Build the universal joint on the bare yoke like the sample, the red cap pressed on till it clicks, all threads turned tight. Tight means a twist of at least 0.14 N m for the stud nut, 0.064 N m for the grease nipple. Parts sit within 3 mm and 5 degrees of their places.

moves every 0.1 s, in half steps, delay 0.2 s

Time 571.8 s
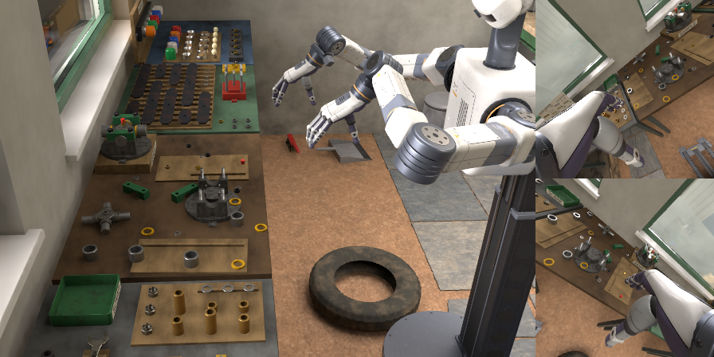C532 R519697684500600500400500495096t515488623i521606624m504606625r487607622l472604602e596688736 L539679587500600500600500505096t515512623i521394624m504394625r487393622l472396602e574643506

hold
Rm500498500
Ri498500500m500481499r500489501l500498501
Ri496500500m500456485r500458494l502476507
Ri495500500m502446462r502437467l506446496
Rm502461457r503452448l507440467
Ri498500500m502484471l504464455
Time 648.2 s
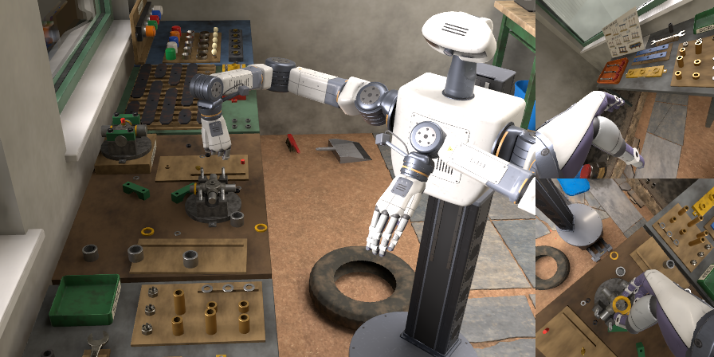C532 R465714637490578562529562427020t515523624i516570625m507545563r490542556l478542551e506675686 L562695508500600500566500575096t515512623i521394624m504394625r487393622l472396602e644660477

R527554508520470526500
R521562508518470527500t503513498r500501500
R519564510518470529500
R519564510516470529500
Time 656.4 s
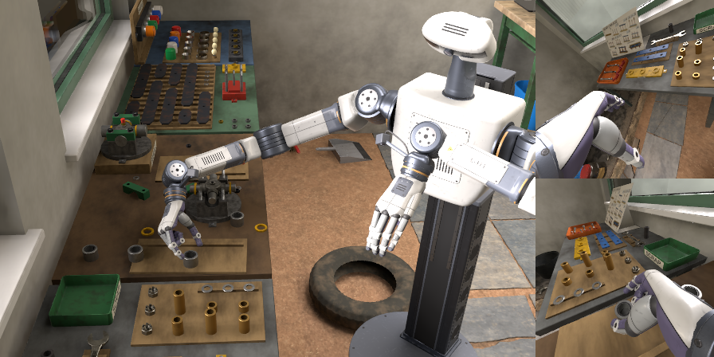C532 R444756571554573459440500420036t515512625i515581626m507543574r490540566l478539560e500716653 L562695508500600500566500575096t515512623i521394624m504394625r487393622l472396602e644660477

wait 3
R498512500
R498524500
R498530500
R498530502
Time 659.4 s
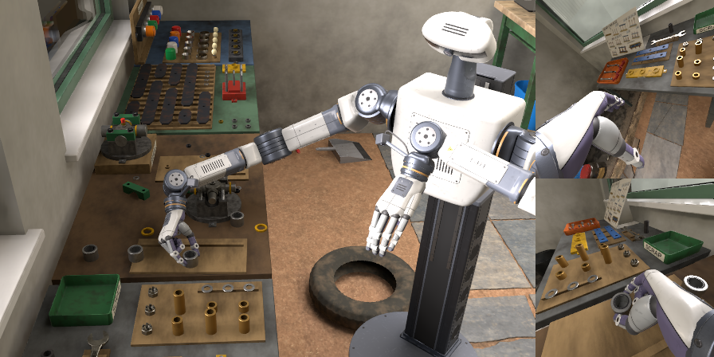C532 R443763571554573459440500420021t515522624i516571625m507543566r490540559l479539554e501718649 L562695508500600500566500575096t515512623i521394624m504394625r487393622l472396602e644660477

R500476502500500502500m500501498r500501499l500501499
R499460508502498506500
R496446522507494515500
R495442538514490523500t506540484r499501499l500501499
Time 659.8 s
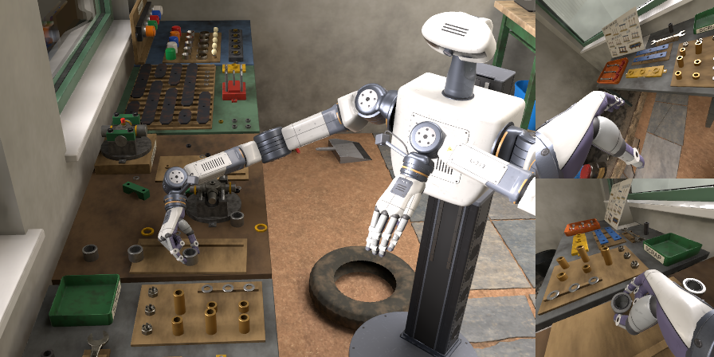C532 R443760572554574460440500420021t514522624i516571625m507544563r490541557l479540552e501718651 L562695508500600500566500575096t515512623i521394624m504394625r487393622l472396602e644660477

R494440550518486531500
R494440556519484538500
R492442558519482542500
R494450558517484541500
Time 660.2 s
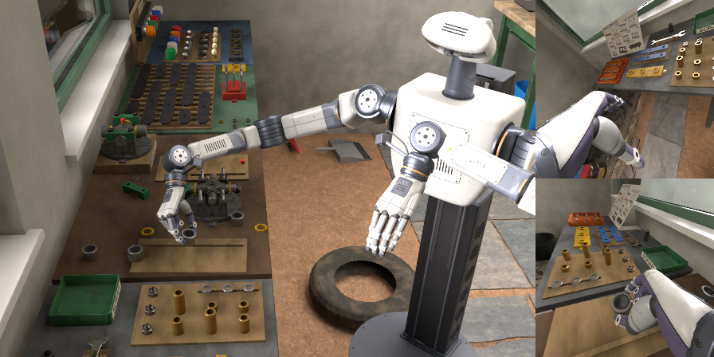C532 R441749580541587472447498415021t515522624i516571625m507544563r490542556l478541551e500711660 L562695508500600500566500575096t515512623i521394624m504394625r487393622l472396602e644660477

R491462564515484541500
R493476568513484539500
R490488573513484541500
R492496576511484543500e521380568
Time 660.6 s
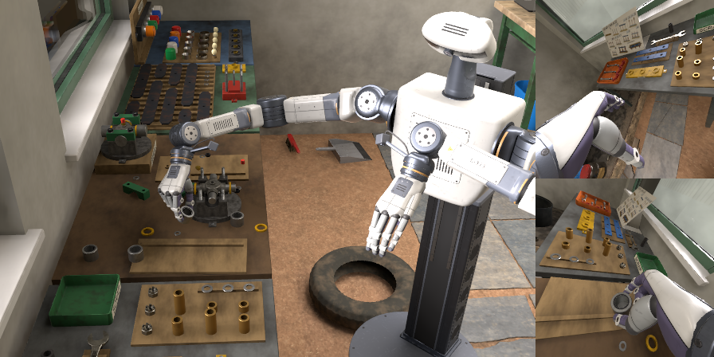C532 R439740594515598487459494409021t515522624i516571625m507544563r490542556l478541551e501700673 L562695508500600500566500575096t515512623i521394624m504394625r487393622l472396602e644660477

R494498574509482543500e518330550
R492498572509482543500e520330524
R488500577507486543500
R488510579507486543500
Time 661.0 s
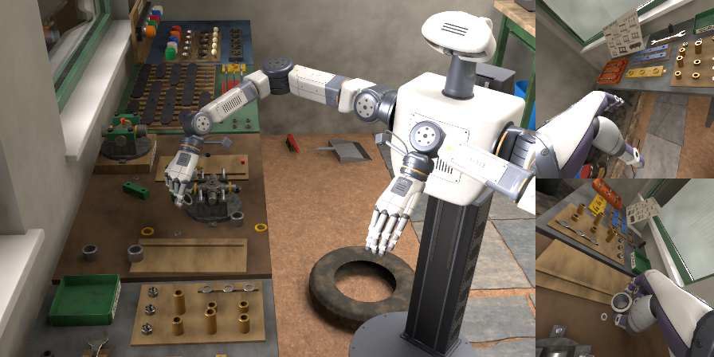C532 R436740610485599495474491404021t515522624i516571625m507544563r490542556l478541551e506675686 L562695508500600500566500575096t515512623i521394624m504394625r487393622l472396602e644659477

R488514571503486540500
R494522558501488534500
R496526548502490530500
R497524540502490524500
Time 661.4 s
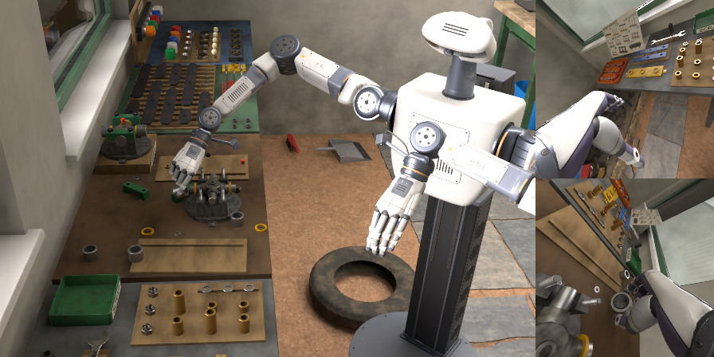C532 R433741625456590495486488402021t516522624i516571625m507544563r490542556l478541551e512661692 L562695508500600500566500575096t515512623i521394624m504394625r487393622l472396602e644660477

R498520530502492520500
R496516526503494516500
R498514524501494516500
R498514526499494516500
